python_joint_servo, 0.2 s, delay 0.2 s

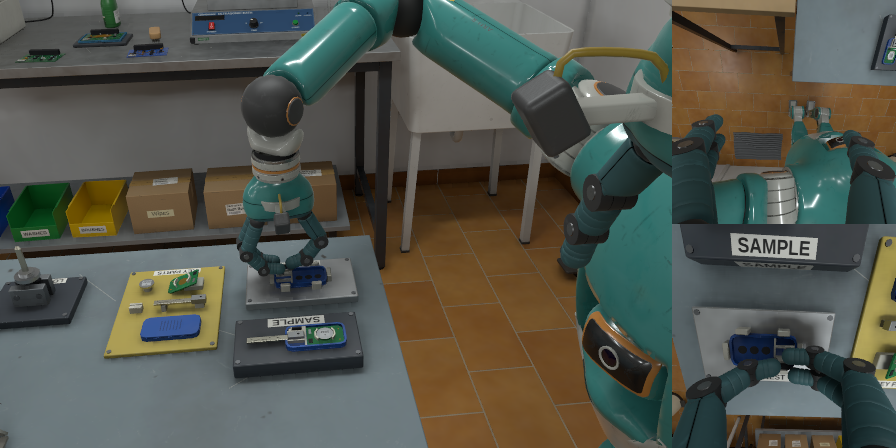R joints 139 81 -108 112 108 -75 47, 486 -244 27, 0 1 -100, 99 11 1, 3, tips 0 -12 130, 12 6 130, -12 11 131. L joints 164 86 -76 114 -38 115 -13, 301 219 310, 0 0 -100, 0 -100 0, 126, tips 0 75 145, 12 -74 147, -12 -74 147. Torso joints 355. Base. Camera 467 421 507, -7 -85 -53, -100 9 -2
right.servo_j([2.419, 1.416, -1.879, 1.956, 1.878, -1.307, 0.827])
right.gripper.move(0.003)
right.move_thumb(0.000, -0.012, 0.130)
right.move_index(0.012, 0.006, 0.130)
right.move_middle(-0.012, 0.011, 0.131)
left.servo_j([2.859, 1.500, -1.327, 1.991, -0.655, 2.009, -0.234])
left.gripper.move(0.126)
left.move_thumb(0.000, 0.075, 0.145)
left.move_index(0.012, -0.074, 0.147)
left.move_middle(-0.012, -0.074, 0.147)
torso.move(0.355)
base.move(0.000, 0.000, 0.000)

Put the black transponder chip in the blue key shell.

right.servo_j([2.411, 1.417, -1.879, 1.958, 1.874, -1.299, 0.826])
right.gripper.move(0.000)
right.move_thumb(0.000, -0.010, 0.129)
right.move_middle(-0.012, 0.006, 0.129)
